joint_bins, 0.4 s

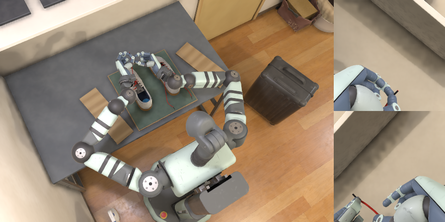R joints 76 40 106 118 -7 52 -13, 580 -7 1120, 48 86 14, 87 -49 0, 9, tips 13 24 105, 13 54 105, 5 37 62, -8 34 56. L joints 97 41 102 113 27 47 17, 595 14 1158, 49 -87 -1, -87 -49 0, 0, tips 14 -36 91, 16 -46 92, 6 -38 53, -8 -36 47. Torso joints 639. Base. Camera -30 280 2260, 27 -23 -94, -51 -86 6

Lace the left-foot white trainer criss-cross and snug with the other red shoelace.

128 128 128 128 128 128 128 28 128 128 128 128 128 128 128 128 128 128 128 128 128 128 128 128 128 128 128 0 128 128 128 128 128 128 128 128 128 128 128 128 128 128 128 128
